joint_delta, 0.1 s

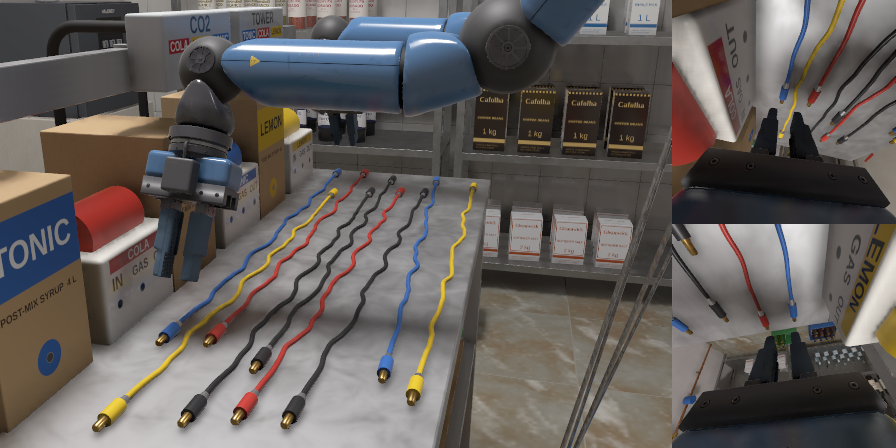R joints 8 30 60 -25 -88 82, 605 -385 85, -1 -43 -90, 100 0 -1, 21. L joints 3 28 63 -25 -87 91, 612 336 79, 5 43 -90, -100 -4 -7, 21. Torso joints 753. Base. Camera 263 974 364, 24 -92 -31, -97 -26 0

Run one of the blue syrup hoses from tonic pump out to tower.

R498525429501548520500 L499513463500524510500 B500500500
